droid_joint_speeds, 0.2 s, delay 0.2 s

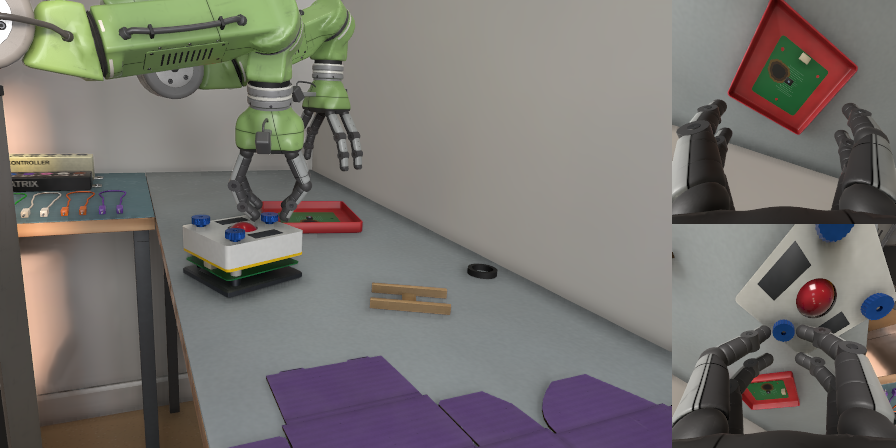R joints -46 -1 36 66 151 117 -8, 367 159 92, -6 20 -98, -96 -28 0, 27, tips 19 -22 146, 18 21 146, -18 21 146, -18 -21 146. L joints 42 2 15 98 65 -153 -9, 367 453 127, 0 0 -100, -85 53 0, 126, tips 18 73 147, 18 -73 147, -18 -73 147, -18 73 147. Torso joints 775. Base. Camera 632 -545 270, -22 94 -26, 97 24 4

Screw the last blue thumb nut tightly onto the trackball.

[-0.04, 0.19, 0.23, -0.62, -0.34, 0.39, -2.43, 0.80, 0.000, -0.018, 0.001, 0.000, 0.013, 0.001, 0.000, -0.020, 0.000, 0.000, 0.016, 0.000, 0.00, 0.00, 0.00, 0.00, 0.00, 0.00, 0.00, 0.00, 0.000, 0.000, 0.000, 0.000, 0.000, 0.000, 0.000, 0.000, 0.000, 0.000, 0.000, 0.000, 0.000, 0.000, 0.000, 0.00]
